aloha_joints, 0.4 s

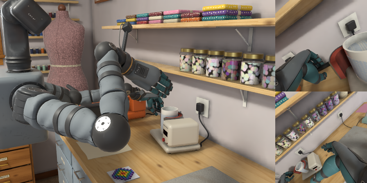R joints 76 66 -34 135 -113 91 -46, 444 -177 347, 58 67 -47, 65 -72 -23, 96, tips 15 -12 123, 21 106 124, 4 106 125, -13 107 122, -28 104 102. L joints 60 23 -42 55 25 -42 33, 716 197 98, 41 -9 -91, -91 -11 -40, 21, tips 15 -27 125, 21 -63 126, 4 -63 125, -12 -63 122, -28 -61 109. Torso joints 755. Camera -17 -911 508, 47 85 -22, 88 -48 0
[1.055, 0.399, -0.727, 0.966, 0.441, -0.726, 0.580, 0.22, 0.015, -0.027, 0.125, 0.021, -0.063, 0.126, 0.004, -0.063, 0.125, -0.012, -0.063, 0.122, -0.028, -0.061, 0.109, 1.321, 1.157, -0.587, 2.352, -1.980, 1.588, -0.807, 1.00, 0.015, -0.012, 0.123, 0.021, 0.106, 0.124, 0.004, 0.106, 0.125, -0.013, 0.107, 0.122, -0.028, 0.104, 0.102, 0.755]

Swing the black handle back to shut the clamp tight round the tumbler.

[0.968, 0.372, -0.716, 1.181, 0.107, -0.980, 0.934, 0.10, 0.015, -0.036, 0.125, 0.021, -0.063, 0.125, 0.004, -0.058, 0.126, -0.012, -0.057, 0.122, -0.028, -0.053, 0.109, 1.317, 1.159, -0.586, 2.355, -1.981, 1.585, -0.806, 1.00, 0.015, -0.012, 0.123, 0.021, 0.106, 0.124, 0.004, 0.106, 0.125, -0.013, 0.107, 0.122, -0.028, 0.104, 0.102, 0.756]
